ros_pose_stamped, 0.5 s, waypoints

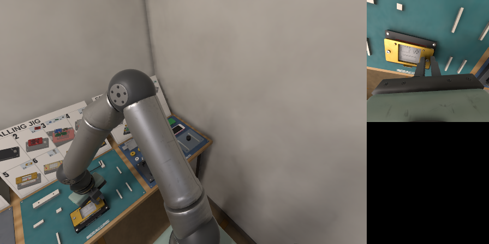R 421 175 47, 0 -1 -100, 31 -95 1, 13. Base. Camera -7 92 707, 54 -51 -67, -69 -72 0
pose: {position: {x: 0.4211, y: 0.1754, z: 0.0472}, orientation: {x: 0.987, y: 0.158, z: 0.002, w: 0.003}}
gripper: {position: 0.0130}
base: {forward: 0.0000, left: 0.0000, turn_left: 0.000}

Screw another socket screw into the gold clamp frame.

pose: {position: {x: 0.4211, y: 0.1762, z: 0.0464}, orientation: {x: 1.000, y: 0.007, z: 0.000, w: 0.000}}
gripper: {position: 0.0020}
base: {forward: 0.0000, left: 0.0002, turn_left: 0.000}
